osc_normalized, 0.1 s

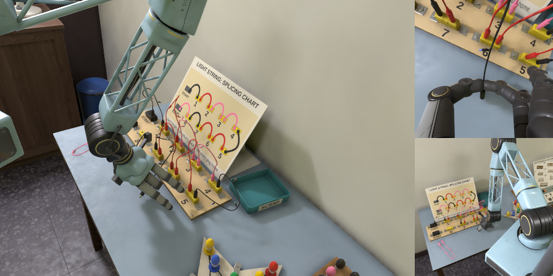R 485 -115 48, 42 -10 -90, -5 -99 9, 0, tips 0 -11 159, 30 99 174, 0 7 161, -30 97 175. Base. Camera -15 -559 751, 70 36 -61, 52 -85 9

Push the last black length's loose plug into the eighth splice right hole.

[-0.002, 0.003, 0.101, 0.000, 0.000, 0.000, 1.00, 0.000, 0.000, 0.000, 0.000, -0.011, 0.004, 0.000, 0.000, 0.000, 0.000, -0.012, 0.004, 0.000, 0.000, 0.000]
